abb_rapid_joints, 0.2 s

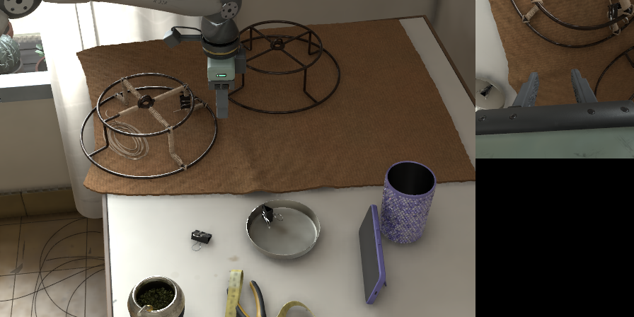R joints -16 45 6 73 -5 63 28, 634 213 129, 0 -1 -100, 9 100 -1, 48. Torso joints 446. Camera 542 -939 1090, 7 72 -69, 99 -11 -1
MoveAbsJ [-16.5,45.5,5.7,72.6,-4.8,62.5,27.9], vmax, fine, tool0;
g_MoveTo 47.8;
Set_torso [446.4];

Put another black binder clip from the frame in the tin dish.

MoveAbsJ [-20.2,46.1,7.6,71.6,-6.4,63.0,25.2], vmax, fine, tool0;
g_MoveTo 50.8;
